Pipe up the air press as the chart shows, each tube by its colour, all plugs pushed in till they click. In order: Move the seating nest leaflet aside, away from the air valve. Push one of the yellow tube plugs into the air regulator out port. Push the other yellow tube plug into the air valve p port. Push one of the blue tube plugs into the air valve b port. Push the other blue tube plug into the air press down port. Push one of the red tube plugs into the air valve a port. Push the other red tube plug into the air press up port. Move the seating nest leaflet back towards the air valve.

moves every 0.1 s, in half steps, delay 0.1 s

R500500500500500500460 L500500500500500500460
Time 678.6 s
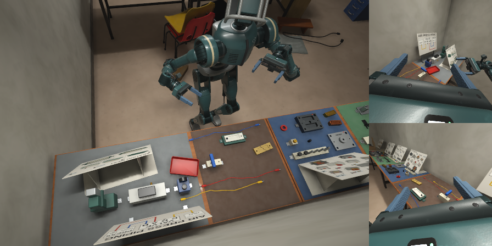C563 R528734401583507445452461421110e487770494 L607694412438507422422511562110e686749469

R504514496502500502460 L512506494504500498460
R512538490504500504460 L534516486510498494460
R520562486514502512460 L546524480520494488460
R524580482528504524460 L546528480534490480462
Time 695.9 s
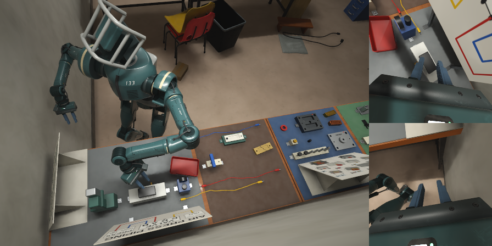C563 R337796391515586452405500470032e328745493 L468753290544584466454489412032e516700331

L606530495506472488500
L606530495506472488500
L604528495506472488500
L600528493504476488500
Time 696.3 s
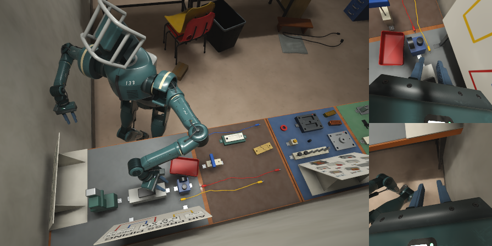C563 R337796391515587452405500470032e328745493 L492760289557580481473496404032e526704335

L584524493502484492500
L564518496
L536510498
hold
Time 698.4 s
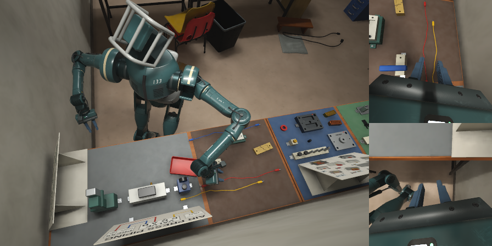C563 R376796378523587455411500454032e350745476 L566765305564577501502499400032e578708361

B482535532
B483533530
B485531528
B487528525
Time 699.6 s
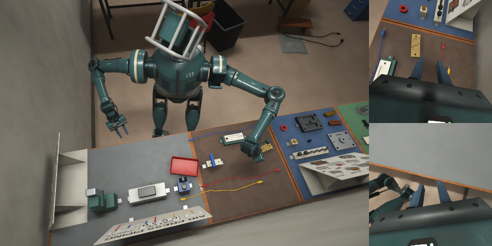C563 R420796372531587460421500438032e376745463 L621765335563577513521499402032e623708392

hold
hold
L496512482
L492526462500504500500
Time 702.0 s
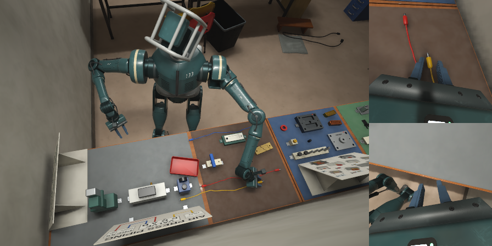C563 R420796372531587460421500438032e376745463 L629806305570571490486500401032e604727373

hold
L500502500500498500500
hold
hold
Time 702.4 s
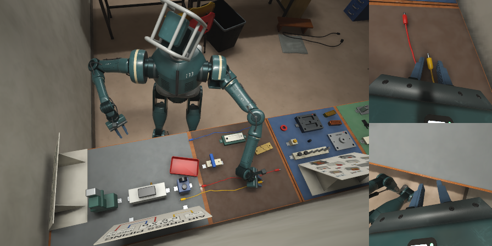C563 R420796372531586460421500438032e376745463 L629806305570571491487500401032e603728373

L500504500
L500506500
L500508500
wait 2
L500506500
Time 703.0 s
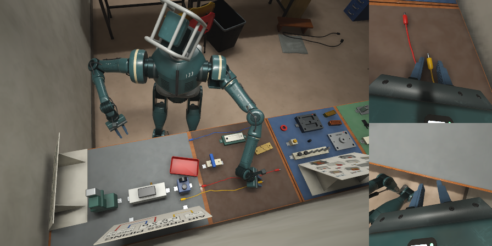C563 R420796372531586460421500438032e376745463 L629806305570570491487500401032e603728373

L500504500500502502468
hold
L500504500
hold
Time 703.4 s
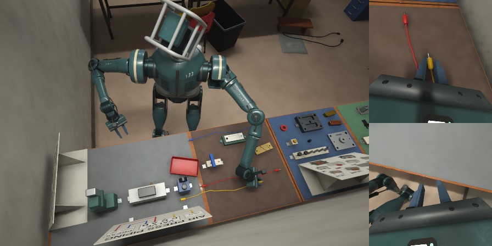C563 R420796372531586460421500438032e376745463 L629806305570571490486500401014e603728373

hold
hold
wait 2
L500476498500502500500
L498446498500504500500
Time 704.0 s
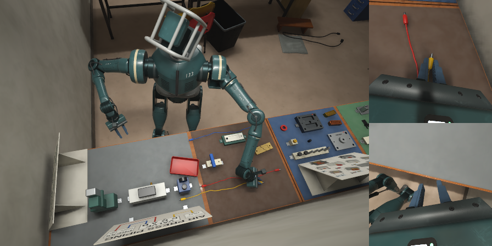C563 R420796372531586460421500438032e376745463 L629806305570571490486500401012e604726373

L496414498498508498500
L494398496498512496500
L492390494500514496500
L488390494500516496500e526446526
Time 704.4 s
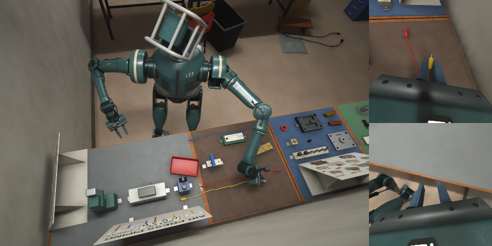C563 R420796372531586460421500438032e376745463 L628787304570570484479499402012e612716379

L486388494498518496500e522446524
L486390494498518494500
L486390494498516494500
L486390492498516496500
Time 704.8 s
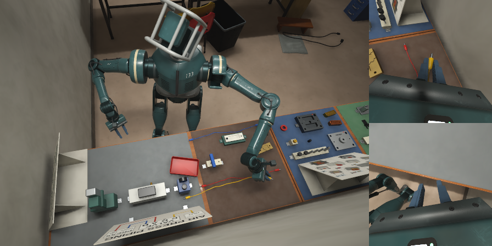C563 R420796372531586460421500438032e376745463 L625766303570567475467499405012e616707383

L486390492500518496500
L484390492500518496500
L482390492498518496500e502460516
L482392492498516496500e498460514
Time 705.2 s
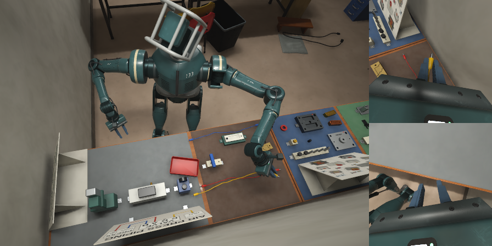C563 R420796372531587460421500438032e376745463 L622741302568565466455500411012e618700388

L482390492498518496500e496464510
L480390490498520496500e496468510
L478390490498520498500e492464508
L474392492500520498500
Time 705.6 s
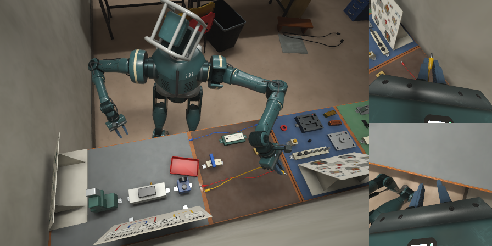C563 R420796372531587460421500438032e376745463 L618717300564563455443500418012e618691391

L472392490498520498500
L472394490498520498500
L470394488498522498500
L462396486498522498500
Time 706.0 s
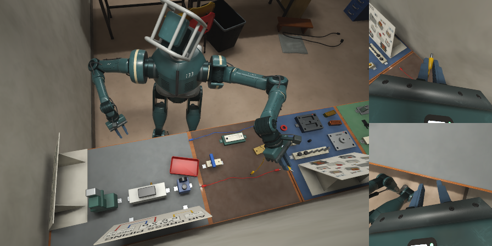C563 R420796372531587460421500438032e376745463 L612693298557561446431500428012e614684391

L450402484498520498500e458452486
L436410478500522498500
L424422475500524500500
L414434469502526500500
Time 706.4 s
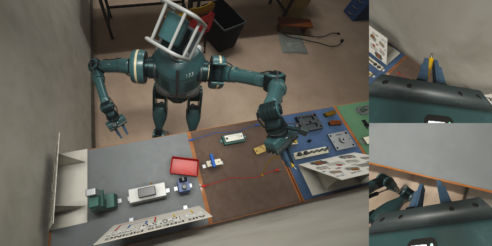C563 R420796372531587460421500438032e376745463 L601672295548561437420501440012e605674388

L404450465502528500500
L396464465502528500500
L394476465504528500500
L392484463504528500500
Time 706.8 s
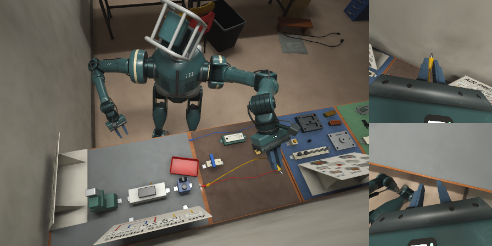C563 R420796372531587460421500438032e376745463 L580660288534562429410501457012e591668382

L390490469502528500500
L388494477502528500500
L386496487502528500500
L384498497504528500500
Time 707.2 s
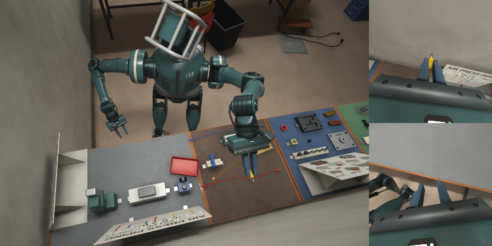C563 R420796372531587460421500438032e376745463 L553657281517564425402502480012e572666375

L384498509504528500500
L384500519502530502500
L390502529502528502500
L392504537504528500500
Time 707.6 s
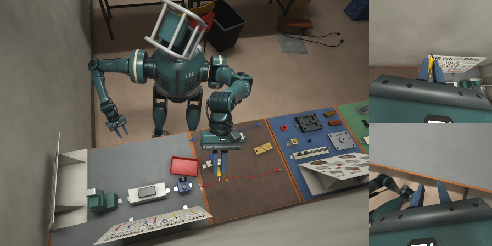C563 R420796372531587460421500438032e376745463 L527657284500566425400502502012e563665375

L392504545504528500500
L402506547504526500500
L442504532502516500500
L482502510
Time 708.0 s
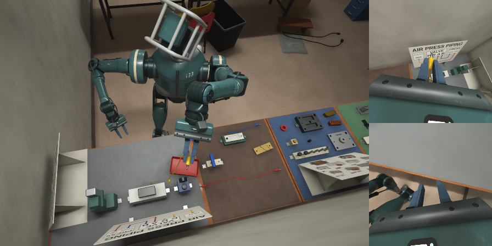C563 R420796372531587460421500438032e376745463 L507658292487568428402502520012e559664375

hold
hold
hold
hold
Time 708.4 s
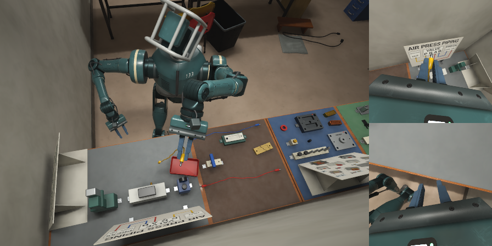C563 R420796371531587460421500438032e376745463 L505659293485568428402502522012e559664375

hold
L460504526502512500500
L416508553504524500500
L398510563504528500500
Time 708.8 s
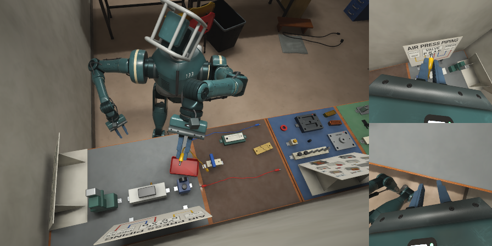C563 R420796371531587461421500438032e376745463 L499659297481569430404502528012e557664375

L398514563504530500500
L402520559504528500500
L402524555504526502500
L402530551502520502500
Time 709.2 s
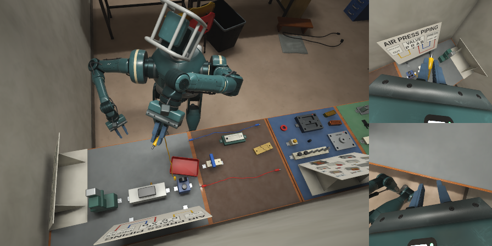C563 R420796372531587460421500438032e376745463 L477663311467570437412501548012e551665375

L404538543502510500500
L408550533500504500500
L412562523e450512502
L424574515
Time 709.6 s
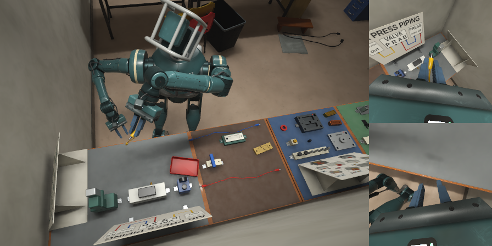C563 R420796372531587460421500438032e376745463 L457672319462571440416500554012e540667375

L438582514
L466582534500494500500
L496574560500488500500
L531552580500486500500
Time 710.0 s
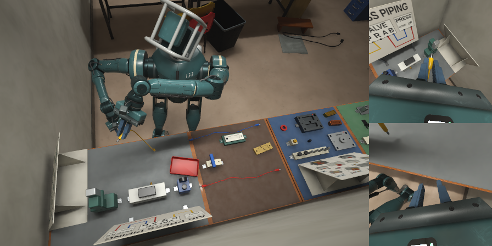C563 R420796371531587461421500438032e376745463 L446688324463571440415500552012e537670374

L555534586502484500500
L569534581502484500500
L573540573502482498500
L578552557502476498500
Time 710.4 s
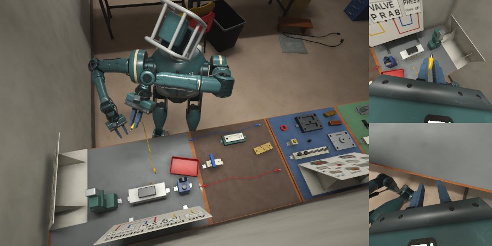C563 R420796372531586460421500438032e376745463 L458699343470570435409500541012e550665375

L580566541500470498500
L580578521500466500500
L574586505502464500500
L566592493502468500500
